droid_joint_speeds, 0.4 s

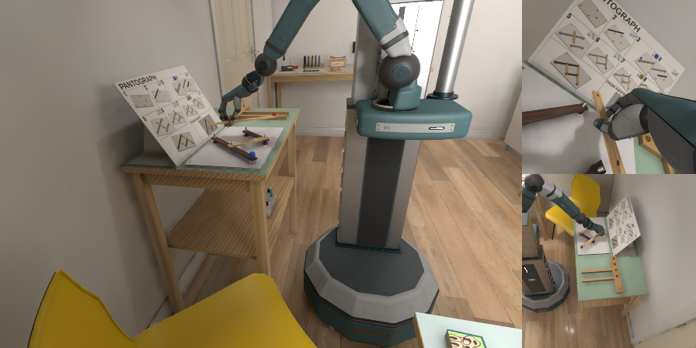R joints 93 24 120 -7 6, 54 -549 880, 6 -12 -99, -13 -98 11, 9, tips 31 46 122, 20 78 125, 4 62 124. Torso joints 556. Base. Camera 1019 -183 1174, -86 -24 -46, -23 97 -7

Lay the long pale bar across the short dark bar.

[-0.03, 0.09, -0.03, 0.04, -0.10, 1.00, 0.000, 0.000, 0.000, 0.000, 0.000, 0.000, 0.000, 0.000, 0.000, 0.000, 0.000, 0.000, 0.000]
